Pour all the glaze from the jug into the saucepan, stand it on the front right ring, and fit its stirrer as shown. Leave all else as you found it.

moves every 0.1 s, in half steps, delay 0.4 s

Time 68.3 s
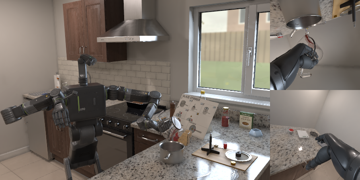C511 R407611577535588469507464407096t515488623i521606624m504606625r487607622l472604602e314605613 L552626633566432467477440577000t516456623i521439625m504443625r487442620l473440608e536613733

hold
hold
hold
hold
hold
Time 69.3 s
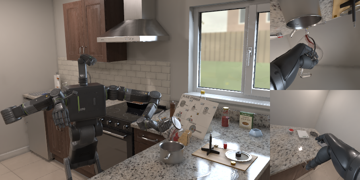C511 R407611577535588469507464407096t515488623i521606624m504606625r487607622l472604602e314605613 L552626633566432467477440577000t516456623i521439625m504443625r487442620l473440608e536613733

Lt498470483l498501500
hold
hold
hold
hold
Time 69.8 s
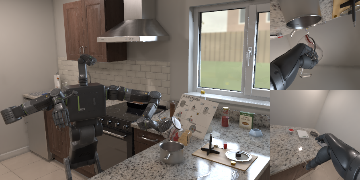C511 R407611577535588469507464407096t515488623i521606624m504606625r487607622l472604602e314605613 L552626633566432467477440577000t516456623i521439625m504443625r487442620l473440608e536613733

hold
hold
hold
hold
hold
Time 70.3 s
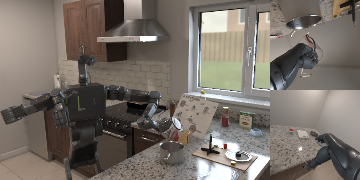C511 R407611577535588469507464407096t515488623i521606624m504606625r487607622l472604602e314605613 L552626633566432467477440577000t515456623i521439625m504443625r487442620l473440609e536613733

hold
hold
hold
hold
hold
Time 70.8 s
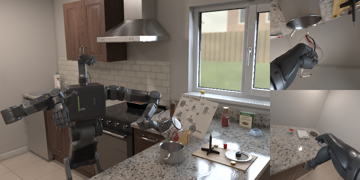C511 R407611577535588469507464407096t515488623i521606624m504606625r487607622l472604602e314605613 L552626633566432467477440577000t515456623i521439625m504443625r487442620l473440609e536613733

hold
hold
hold
hold
hold
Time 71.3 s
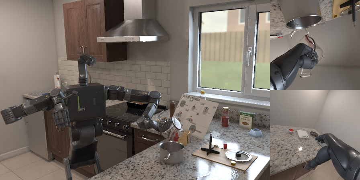C511 R407611577535588469507464407096t515488623i521606624m504606625r487607622l472604602e314605613 L552626633566432467477440577000t515456623i521439625m504443625r487442620l473440609e536613733

hold
hold
hold
hold
hold
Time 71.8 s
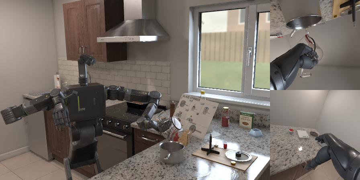C511 R407611577535588469507464407096t515488623i521606624m504606625r487607622l472604602e314605613 L552626633566432467477440577000t515456623i521439625m504443625r487442620l473440609e536613733

hold
hold
hold
hold
hold
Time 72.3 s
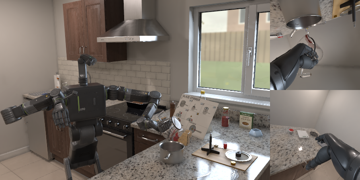C511 R407611577535588469507464407096t515488623i521606624m504606625r487607622l472604602e314605613 L552626633566432467477440577000t515456623i521439625m504443625r487442620l473440609e536613733

hold
hold
hold
hold
hold
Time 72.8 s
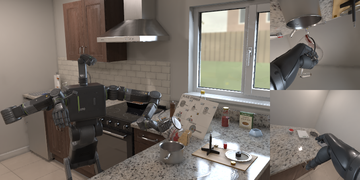C511 R407611577535588469507464407096t515488623i521606624m504606625r487607622l472604602e314605613 L552626633566432467477440577000t515456623i521439625m504443625r487442620l473440609e536613733

hold
hold
hold
hold
hold
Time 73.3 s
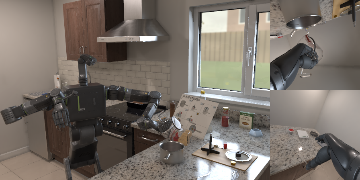C511 R407611577535588469507464407096t515488623i521606624m504606625r487607622l472604602e314605613 L552626633566432467477440577000t515456623i521439625m504443625r487442620l473440609e536613733

hold
hold
hold
hold
hold
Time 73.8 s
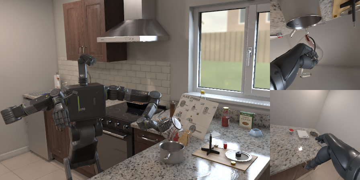C511 R407611577535588469507464407096t515488623i521606624m504606625r487607622l472604602e314605613 L552626633566432467477440577000t515456623i521439625m504443625r487442620l473440609e536613733

hold
hold
hold
hold
hold
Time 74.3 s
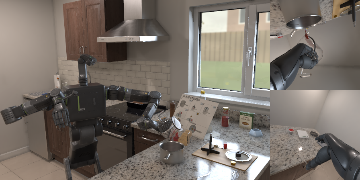C511 R407611577535588469507464407096t515488623i521606624m504606625r487607622l472604602e314605613 L552626633566432467477440577000t515456623i521439625m504443625r487442620l473440609e536613733

hold
hold
hold
Li500510497
hold
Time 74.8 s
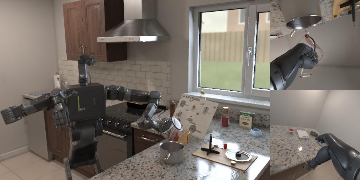C511 R407611577535588469507464407096t515488623i521606624m504606625r487607622l472604602e314605613 L552626633566432467477440577000t515456623i521439625m504443625r487442620l473440609e536613733

hold
hold
hold
hold
hold
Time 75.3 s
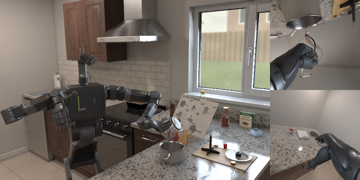C511 R407611577535588469507464407096t515488623i521606624m504606625r487607622l472604602e314605613 L552626633566432467477440577000t515456623i521439625m504443625r487442620l473440609e536613733

hold
hold
hold
hold
hold
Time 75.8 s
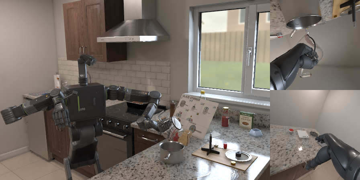C511 R407611577535588469507464407096t515488623i521606624m504606625r487607622l472604602e314605613 L552626633566432467477440577000t515456623i521439625m504443625r487442620l473440609e536613733

hold
hold
hold
hold
hold
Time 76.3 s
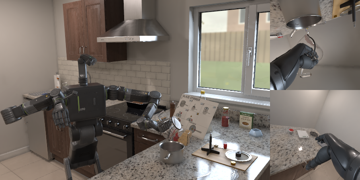C511 R407611577535588469507464407096t515488623i521606624m504606625r487607622l472604602e314605613 L552626633566432467477440577000t515456623i521439625m504443625r487442620l473440609e536613733

hold
hold
hold
hold
hold
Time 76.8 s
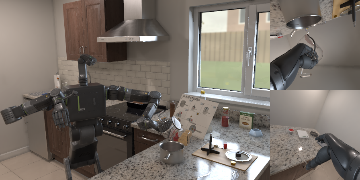C511 R407611577535588469507464407096t515488623i521606624m504606625r487607622l472604602e314605613 L552626633566432467477440577000t515456623i521439625m504443625r487442620l473440609e536613733

hold
hold
hold
hold
hold
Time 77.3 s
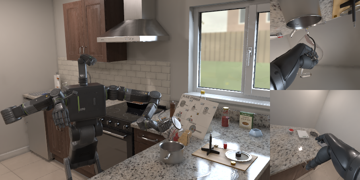C511 R407611577535588469507464407096t515488623i521606624m504606625r487607622l472604602e314605613 L552626633566432467477440577000t515456623i521439625m504443625r487442620l473440609e536613733

hold
hold
hold
hold
hold
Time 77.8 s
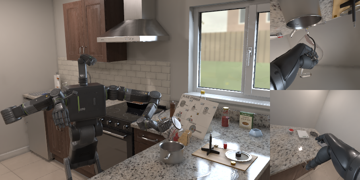C511 R407611577535588469507464407096t515488623i521606624m504606625r487607622l472604602e314605613 L552626633566432467477440577000t515456623i521439625m504443625r487442620l473440609e536613733

hold
hold
hold
hold
hold
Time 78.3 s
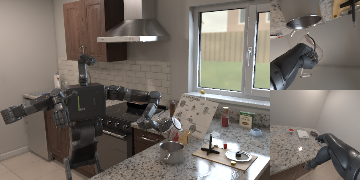C511 R407611577535588469507464407096t515488623i521606624m504606625r487607622l472604602e314605613 L552626633566432467477440577000t515456623i521439625m504443625r487442620l473440609e536613733

hold
hold
hold
hold
hold
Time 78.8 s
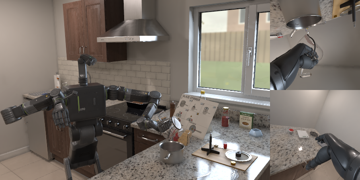C511 R407611577535588469507464407096t515488623i521606624m504606625r487607622l472604602e314605613 L552626633566432467477440577000t515456623i521439625m504443625r487442620l473440609e536613733

hold
hold
hold
hold
hold
